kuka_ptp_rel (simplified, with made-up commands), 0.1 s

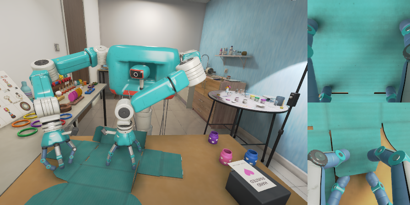R joints 63 47 -77 82 -100 47 -88, 555 -187 26, 26 33 -91, 71 -70 -5, 36, tips 0 -26 123, 25 0 123, 0 24 123, -28 0 124. L joints 88 16 -104 74 -85 59 -60, 451 18 12, 0 0 -100, -70 -72 0, 126, tips 0 73 123, 73 0 123, 0 -73 123, -73 0 123. Torso joints 433. Base. Camera 919 182 425, -94 -11 -32, -14 99 6

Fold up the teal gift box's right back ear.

R: PTP_REL {A1 0.73, A2 0.59, A3 0.35, A4 1.55, A5 -0.68, A6 0.69, A7 2.81}
R: GRIP(36.2)
R: SET_middle({middle_x 0.0, middle_y 3.3, middle_z 0.5})
L: GRIP(118.4)
L: SET_ring({ring_x -0.4, ring_y 0.0, ring_z 1.1})
